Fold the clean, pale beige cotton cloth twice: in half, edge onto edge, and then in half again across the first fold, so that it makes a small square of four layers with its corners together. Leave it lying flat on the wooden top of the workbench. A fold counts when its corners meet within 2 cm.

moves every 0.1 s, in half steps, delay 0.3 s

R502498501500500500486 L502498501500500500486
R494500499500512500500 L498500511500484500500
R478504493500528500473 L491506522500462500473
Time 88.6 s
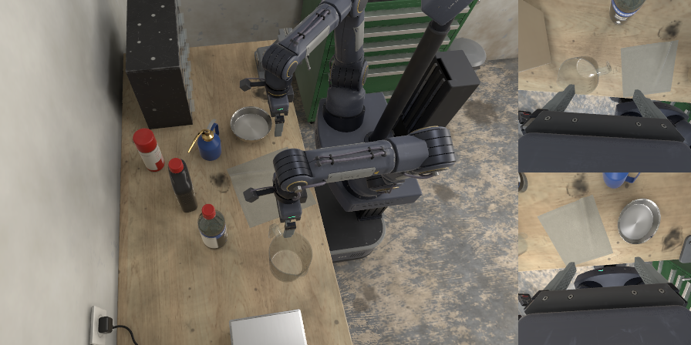C562 R524735417500600500485500599110e573675478 L528731339500600500485500599110e604678355

R467512489500540500500 L486516534500446500500
R460522484500544500470 L483528534500442500470
R460534484500544500500 L484542533500440500500
R460544484497544501485 L484550533500440500485
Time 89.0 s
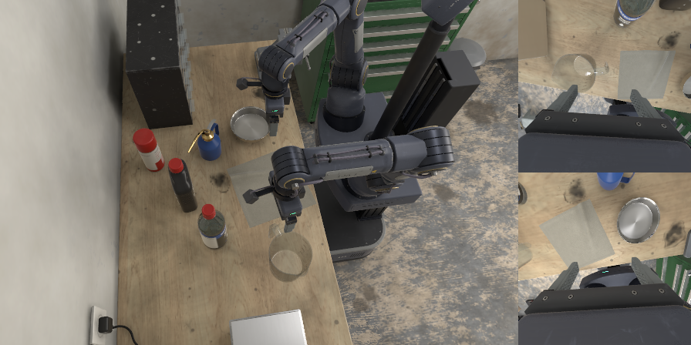C562 R521736415500600500498500600091e572675476 L526732341500600500468500595092e603678355

R458552483497544501500 L483558532502440501500
R457558485500544500486 L481564530502440501486
R460560484500542500500 L481566526500442500500
R461564487499544502487 L481570523500440500487
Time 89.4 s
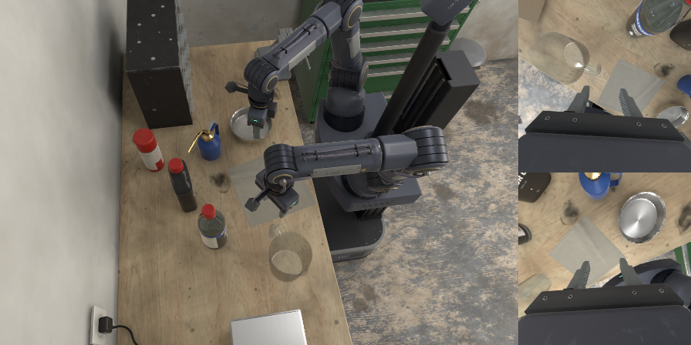C562 R512744412501600499531500595055e568678468 L522741348500600500430500572055e600678356

R464564487499544502500 L481568519502440501500
R464566487500544500496 L479568518502440501496
R465564485498544499500 L480566513500440500500
R467560489497542501500 L478564509500442500500
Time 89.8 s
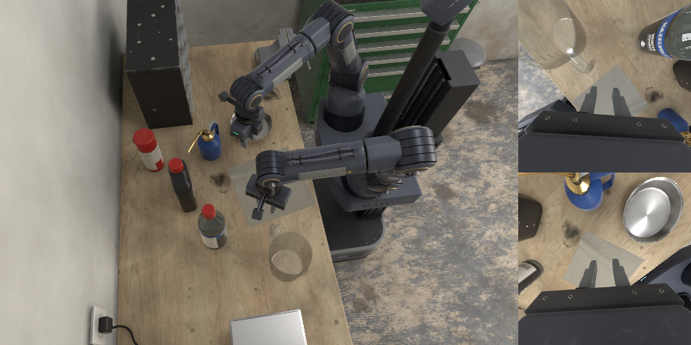C562 R503757408501600499559500581028e562683460 L518756353500600501407500536029e595679356

R471554489499542502500 L480558506500442500500
R473550490500544500500 L481552504500440500500
R476544492500536500500 L481544500500452500500
R480536494499522502500 L483536497500468500500
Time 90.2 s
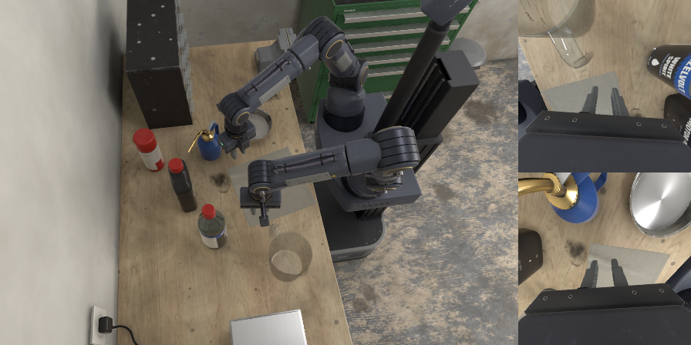C562 R495771405501600499581500558024e556689451 L513771355500600501400500494024e586680357

R489524495499510502500 L489524498499484502500
R496510500500504500500
L501500503
L502498501500500500500
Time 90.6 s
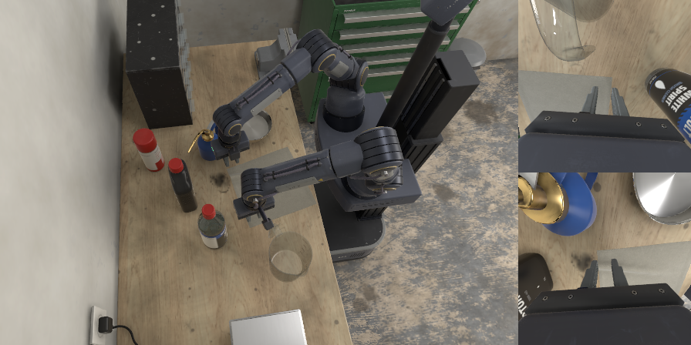C562 R490780403501600499592500538024e552695446 L509780355500600502407501463024e578683358

hold
hold
R503496502
R504496505 L502496504
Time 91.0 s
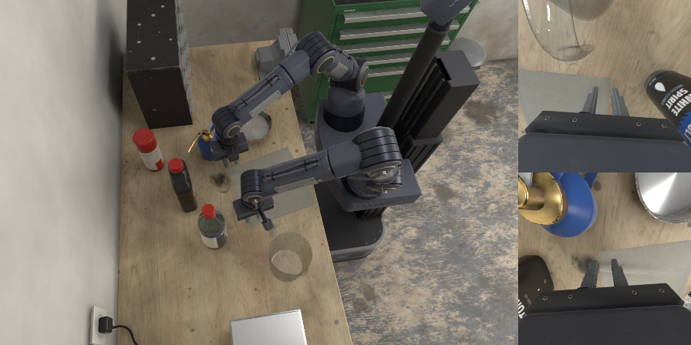C562 R490781403501600499593500537024e551696445 L509781354500600501407500463024e577683358

hold
L502496504
R502498501
hold
R502504501 L502504501
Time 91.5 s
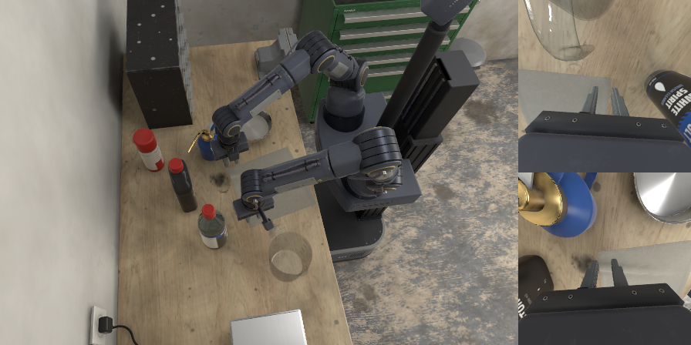C562 R490780403501600499593500537024e551695445 L509780355500600501407500463024e577683358

R497526498 L496526500
R490544496 L490544496
R487546494 L487546494
R492536495 L490536496
R497526498 L497526498
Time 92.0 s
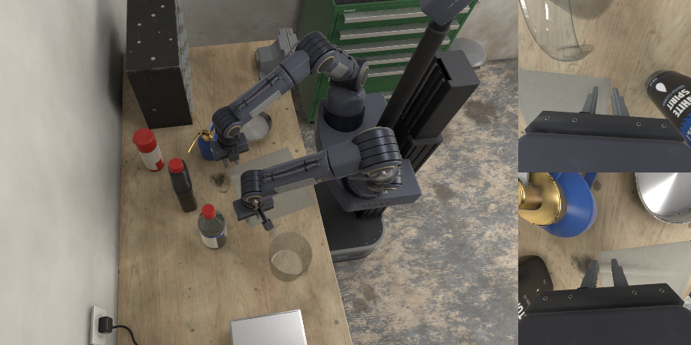C562 R490782403501600499593500537024e551696444 L508782355500600501407500463024e576684358

R500516500 L502516501
R502506501 L501506503
hold
L501502503
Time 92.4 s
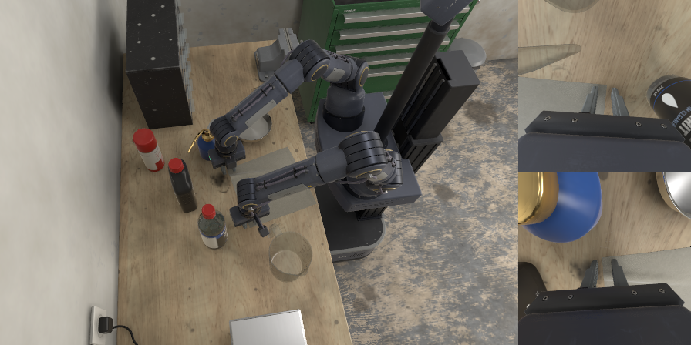C562 R488791401501600499593500537024e548701442 L506791353500600501407500463024e570687357

hold
R501500503498500499476 L501502503502500501475
hold
hold
hold
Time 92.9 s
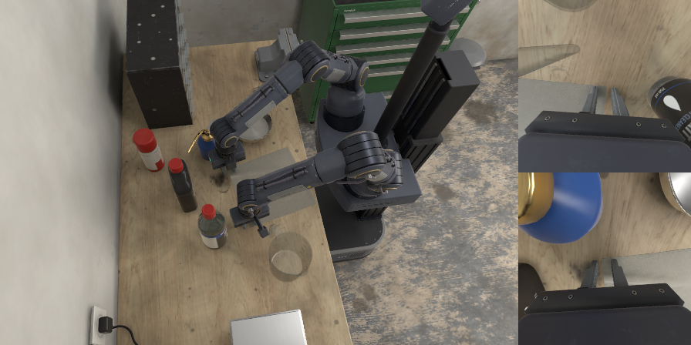C562 R488792401501600499593500537024e547701441 L506792353500600501407500463025e570687357

L502502501
R502500501
hold
hold
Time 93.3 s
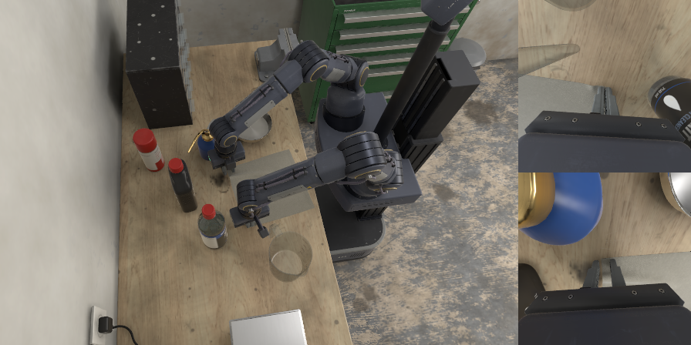C562 R488792402501600498593499537012e547701442 L506792353500600502407500463002e570687357

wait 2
R511476502500500504500 L510476506498500503500
R521450504497500508500 L519450512496500507500
R539434513495500511500 L535434520496500510500
R552436523494500513500 L552436523495500511500
R565446529494500513500 L567446528494500513500
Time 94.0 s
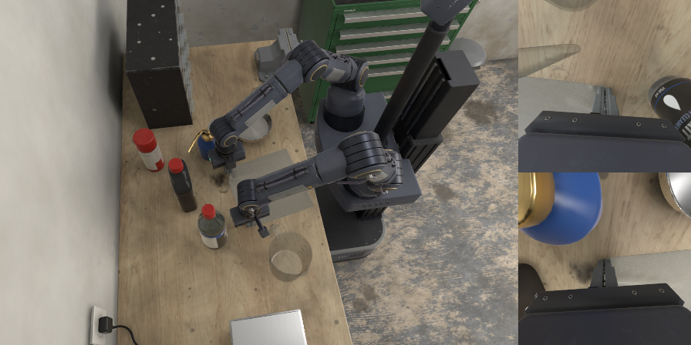C562 R488791402500600498593500537002e548700442 L506790354499600502407500463002e571686357

R577458532494500513500 L578458530493500515500
R584474536496500514500 L586474533494500513500
R585488537496500514500 L587490534494500513500
R584506536494500513500 L585506534494500513500
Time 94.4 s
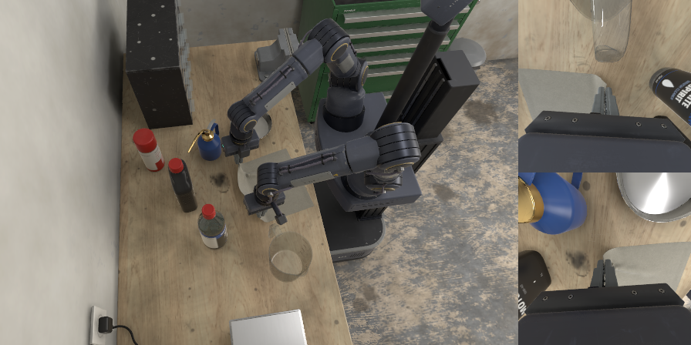C562 R498778405492599494592510537002e561687450 L516778358490600498408490463002e589679359

R582518535494500513500 L582518535494500513500
R574532532494500513500 L575530531494500513500
R567540528496500514500 L570540527494500513500
R558546527496500514500 L562546525496500514500
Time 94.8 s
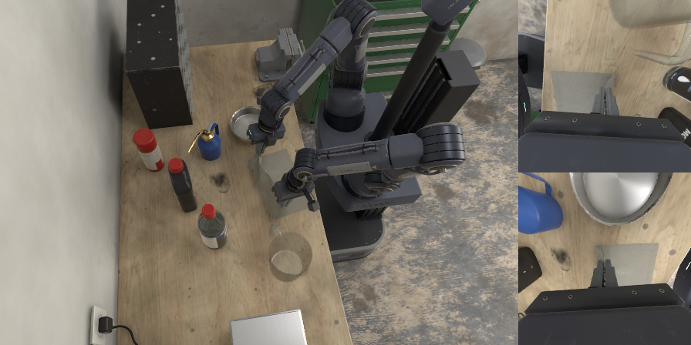C562 R516775412481598490591521537002e578677462 L534775365480598494409479464002e612677357

R551544525494500513500 L554544520496500514500
R539536520495500511500 L541536514495500511500
R526526514497500508500 L530526509497500508500
R514514509498500503500 L514514504
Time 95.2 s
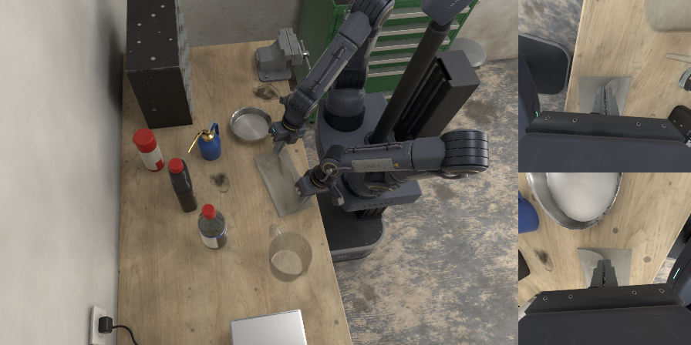C562 R530783418472595487588531536002e589675466 L549783370470595490412469465002e624679355

L503504502
hold
hold
hold
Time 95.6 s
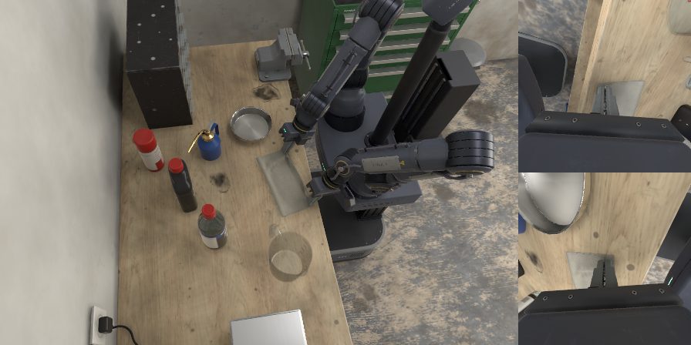C562 R536789421466593485586537535002e594675464 L555789372464593488414463465002e627680355

hold
R500500500
R500502500 L500500500
hold
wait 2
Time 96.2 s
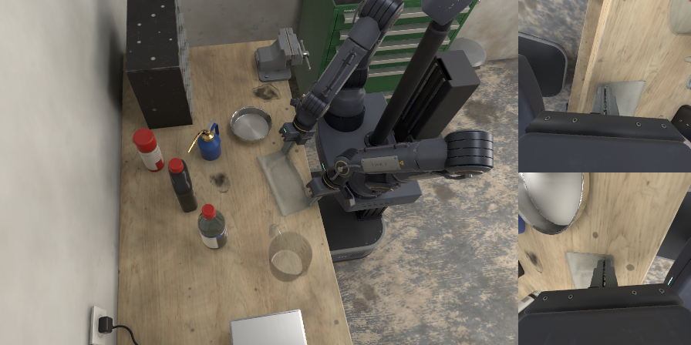C562 R536789421466593484586537535002e594675464 L555789372465593488414463465002e626680355

R501498503500500500512 L502498501497500501512
hold
L501500503500500500500
R500500500
hold
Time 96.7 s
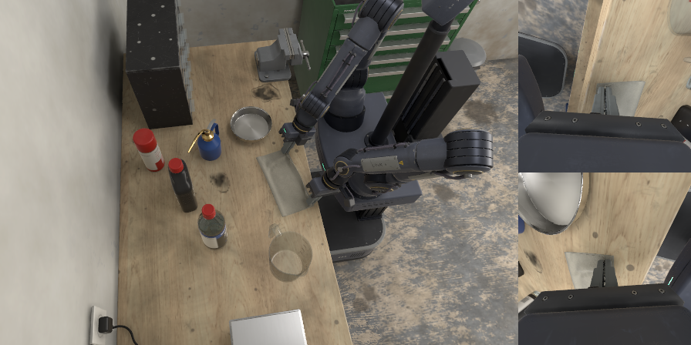C562 R536789421466593484586537535002e593675464 L555789372465593488414463465002e626680355

hold
R505490503499500502510 L503488502500500500510
R508474505 L508472503
R514456511503492499500 L511466505498510499500
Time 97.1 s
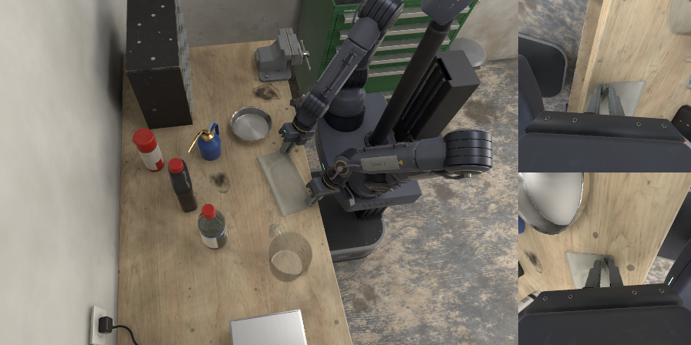C562 R536789421466593484586537535014e593675464 L555789372465593488414463465014e625679355

R518444521507478497500 L510474506496528495500
R517434537510466495500 L507482504496544491500
R513430558513458491500 L503482502496554488500
R510426577515452491500 L502480501493562489500
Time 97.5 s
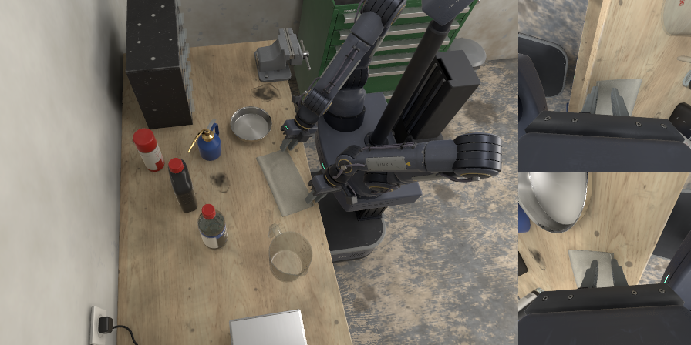C562 R537784422466593484585537537024e596674469 L557785372465593488413463468024e633682354

R504426595515452491500 L500480500491564487500
R499430608514452492500 L498482496492562486500
R492436618514452492500 L493482493494562487500
R488442625517450492500e472576636 L489488491493564489500
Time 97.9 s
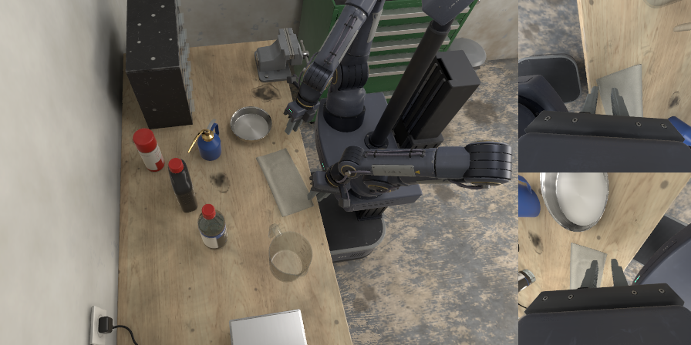C562 R541770433476596483572529563024e592673498 L557781373469595498405469504024e639686351

R484450623517452492500e478574607 L486496489493564489500
R479458619517450492500e484566582 L484502488492564486500
R475470612517452492500e491552556 L485506490494564487500
R476478598517452492500e489538536 L488510493493564489500
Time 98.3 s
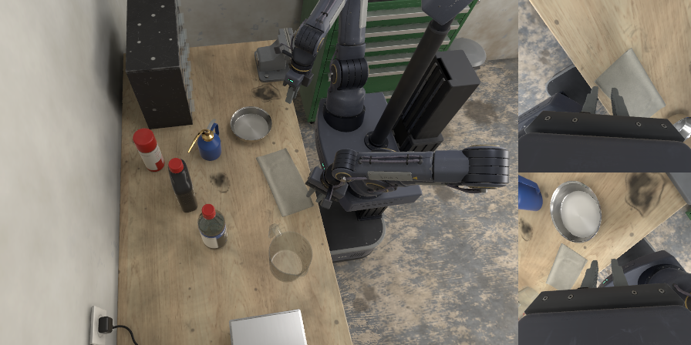C562 R539756457487598486547518587024e586687531 L556778371479598505414479547024e636685349

R478486581517452492500e486524522 L492512495493564489500
R484492556513462494500e486512510 L495510497495550490500
R493498526508480498500 L498504499498524496500
L501500498
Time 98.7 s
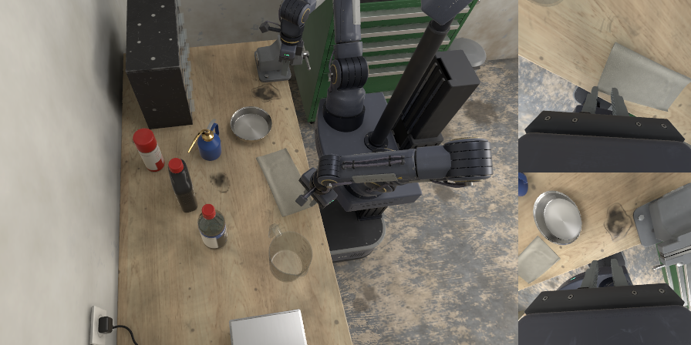C562 R534749480497600494514506599024e583699546 L553779369491599508443489582024e624681351

hold
R501498498
hold
L502504501
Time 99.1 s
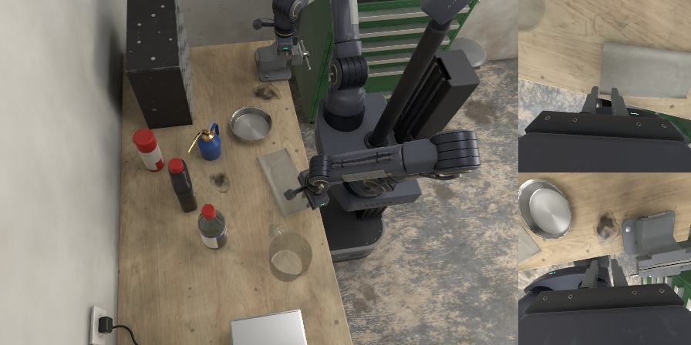C562 R532748487500600500496500600024e581701548 L552780369497600507463493593024e618679354

L501524498500502500500
L502544497
L500546496
L499538497
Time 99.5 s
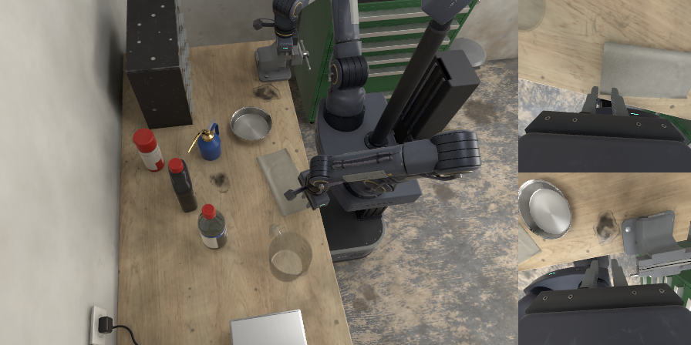C562 R532748487500600500496500600024e581701547 L552781369497600507463493592024e618678354

L501528498500502500500
L503520499
hold
L502504501
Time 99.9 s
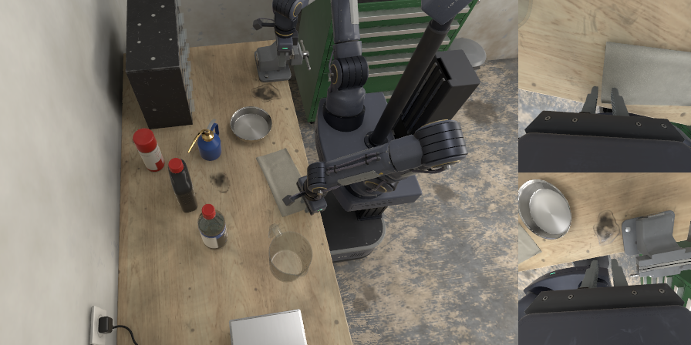C562 R532748487500600500496500600024e581701547 L552790368497600507463493593024e609676358

hold
hold
L502504501500500500476
hold
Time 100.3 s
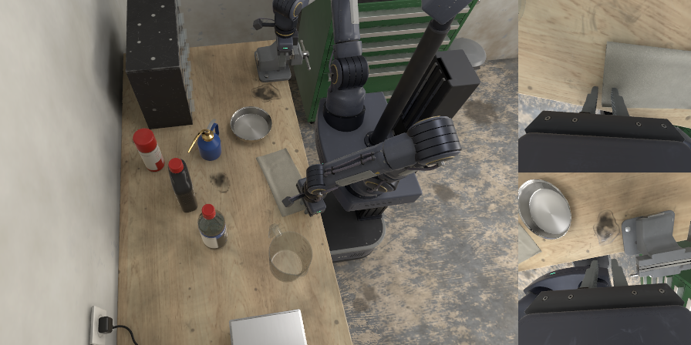C562 R532748487500600500496500600024e581701547 L552792368498600506464493593024e606676360

hold
hold
hold
L503504499
hold
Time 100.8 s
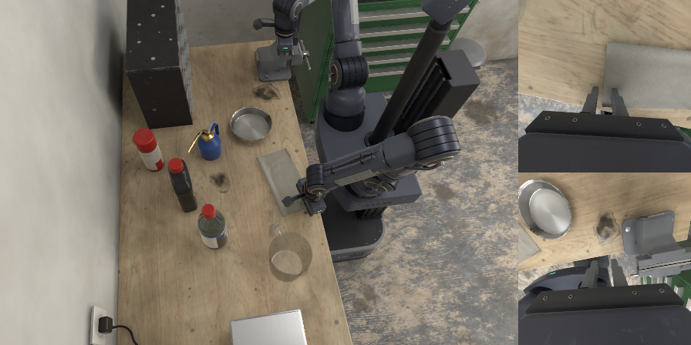C562 R532748487500600500496500600024e581701547 L552792368498600505464494593017e606676360

hold
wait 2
L494476510497500498500
L484450525492500497500
L470442540486500496500
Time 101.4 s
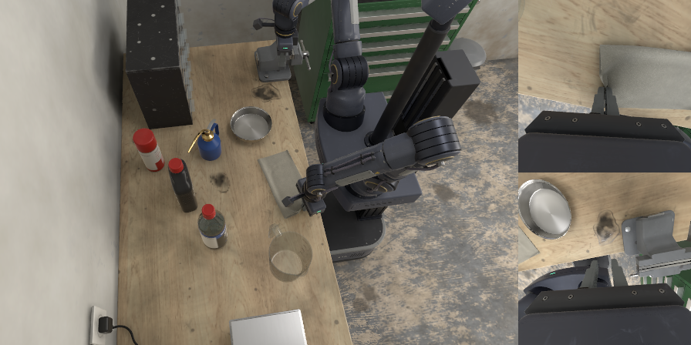C562 R532748487500600500496500600024e581701547 L552792368497600506464493593002e606676360

L461450551483500494500
L454462566482500491500
L454474577484500492500
L459486588483500494500e433494581
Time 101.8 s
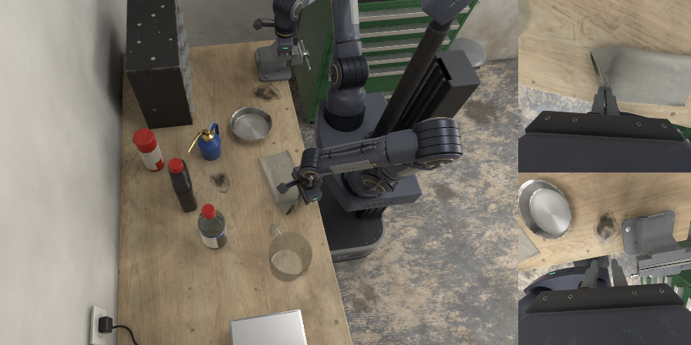C562 R532748487500600500496500600024e581701547 L547783375500600499464501593002e608676360

L468496593483500494500e435500592
L475508593483502494500
L481520587483502494500
L487528577483500494500
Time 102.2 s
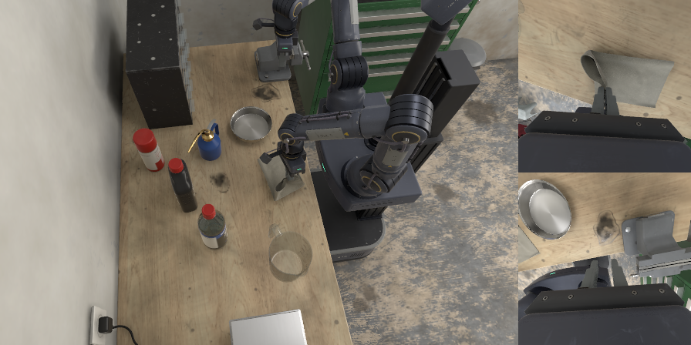C562 R532748487500600500496500600024e581701547 L537778392506599485464516592002e595674373

L494530567483500494500
L499528547483500494500
L500528533483500494500
L500526519487500494500
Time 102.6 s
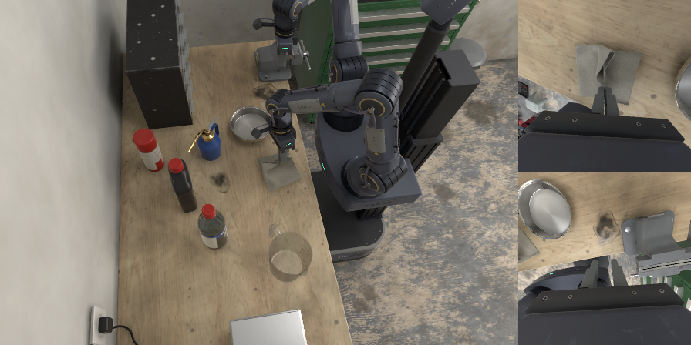C562 R532748487500600500496500600024e581701547 L533782410510595472466530589002e582677393

L502520508490502496500
L502512501
hold
hold
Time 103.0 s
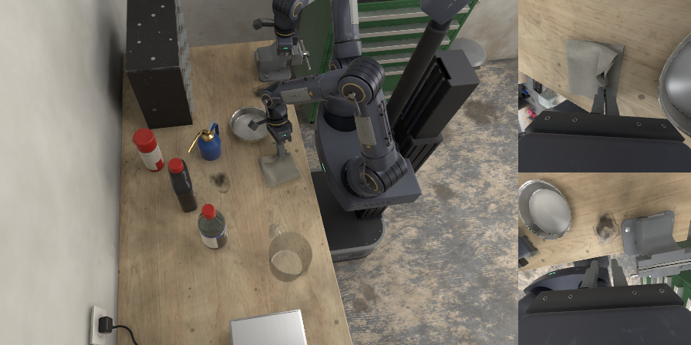C562 R532748488500600500496500600024e581701547 L533788416515591462468541585002e575682407

hold
hold
L504498498
L505498496
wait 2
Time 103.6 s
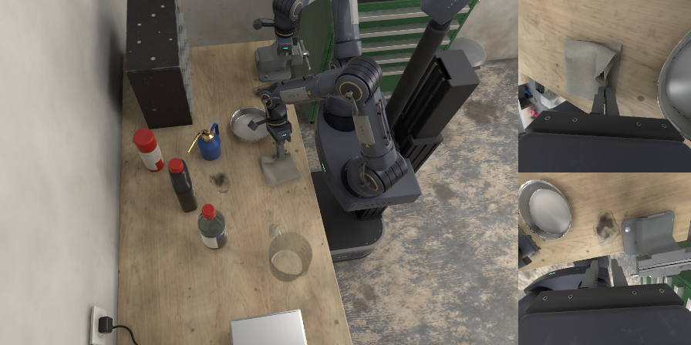C562 R532748487500600500496500600024e581701547 L533789417515591460468542585002e574684409

L501498498
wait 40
L501500498500500500512
hold
hold
L504498498
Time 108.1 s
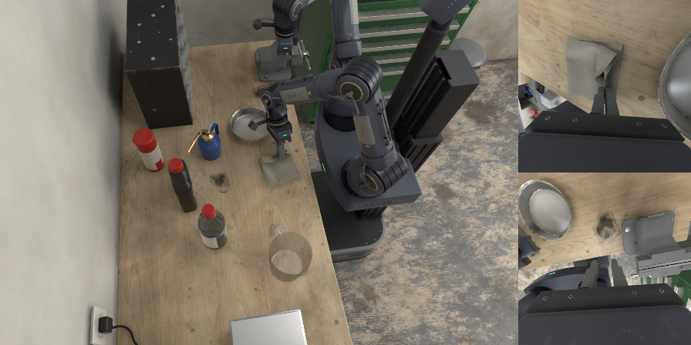C562 R532748487500600500496500600024e581701547 L533789416515591460468542585002e574683409

hold
hold
hold
hold
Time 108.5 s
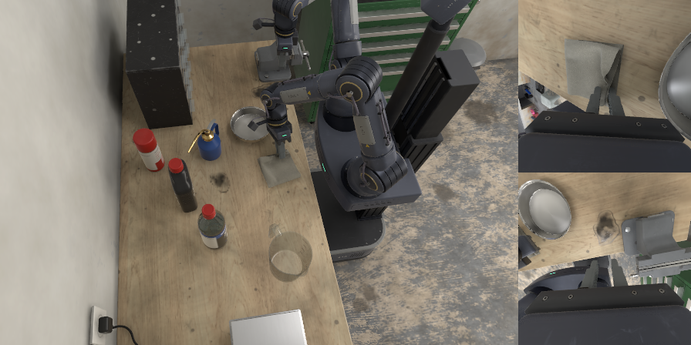C562 R532748487500600500496500600024e581701547 L533789416515591460468542585014e574683409

L501498498500500500510
L500486504
L497470508
L489464503513500506500
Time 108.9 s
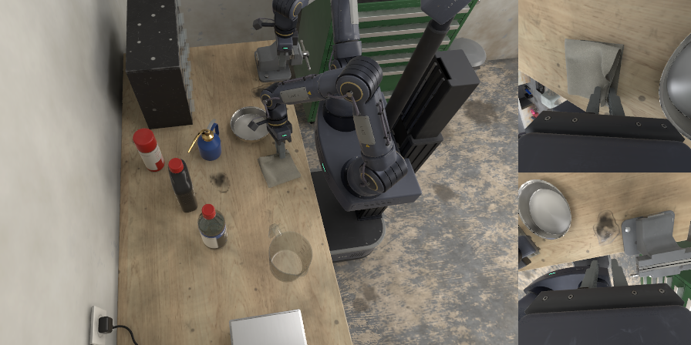C562 R532748487500600500496500600024e581701547 L533789416515591460468542585021e574683409

L479468492527500510500
L471478479535500512500
L465488473538498514500
L466498472538500514500
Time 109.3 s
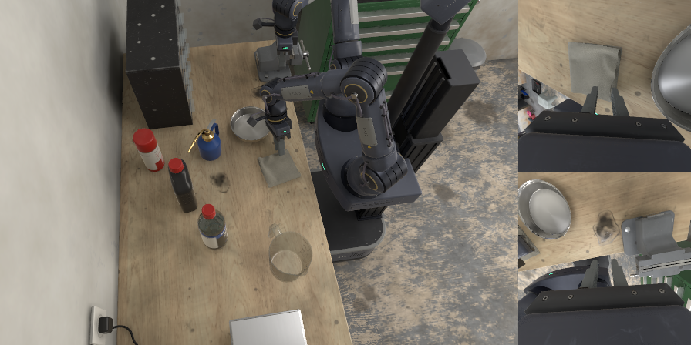C562 R532748488500600500496500600024e581701547 L531783417512593466467536587024e576682406

L467506474535500515500
L473520479524500510500
L481532488
L484534492
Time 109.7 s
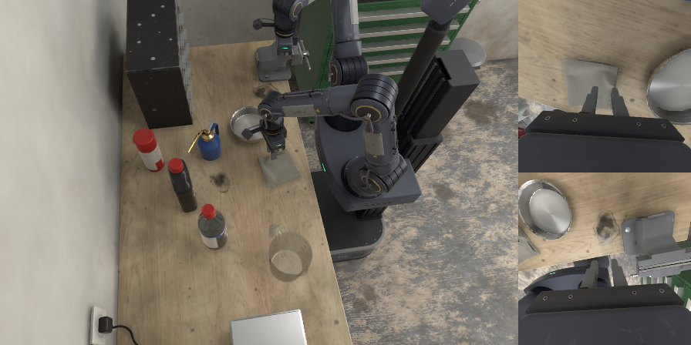C562 R532748487500600500496500600024e581701547 L523782412503600493465508593024e579678390

L481528493
L484518492
L490512494
L495504497
